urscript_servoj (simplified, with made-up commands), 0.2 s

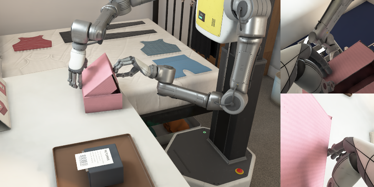R joints 72 26 -71 73 68 -78 4, 723 -76 882, -17 -48 -86, 54 68 -49, 96, tips 9 -6 133, 28 105 136, 7 108 136, -11 108 131. L joints 7 14 -46 98 -96 -40 105, 574 -4 913, 91 -16 -38, -38 7 -92, 17, tips 16 -34 133, 23 -67 135, 6 -69 135, -11 -67 131. Torso joints 733. Base. Camera 948 1263 1578, -31 -80 -51, -94 35 1
right: servoj([1.2593, 0.4580, -1.2356, 1.2744, 1.1837, -1.3592, 0.0686])
right: rq_move(18)
right: set_thumb([0.009, -0.006, 0.133])
right: set_index([0.028, 0.105, 0.136])
right: set_middle([0.007, 0.108, 0.136])
right: set_ring([-0.011, 0.108, 0.131])
left: servoj([0.1180, 0.2399, -0.8013, 1.7047, -1.6836, -0.6991, 1.8277])
left: rq_move(212)
left: set_thumb([0.016, -0.034, 0.133])
left: set_index([0.023, -0.067, 0.135])
left: set_middle([0.006, -0.069, 0.135])
left: set_ring([-0.011, -0.067, 0.131])
set_torso([0.733])
set_base([0.000, 0.000, 0.0000])

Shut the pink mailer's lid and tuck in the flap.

right: servoj([1.2592, 0.4570, -1.2351, 1.2728, 1.1928, -1.3606, 0.0526])
right: rq_move(23)
right: set_index([0.031, 0.102, 0.137])
right: set_middle([0.007, 0.109, 0.136])
right: set_ring([-0.011, 0.109, 0.131])
left: servoj([0.0988, 0.2163, -0.8065, 1.7502, -1.4827, -0.6807, 1.6191])
left: rq_move(182)
left: set_thumb([0.015, -0.028, 0.134])
left: set_index([0.024, -0.075, 0.136])
left: set_middle([0.007, -0.078, 0.136])
left: set_ring([-0.011, -0.076, 0.131])
set_base([0.000, 0.000, 0.0003])
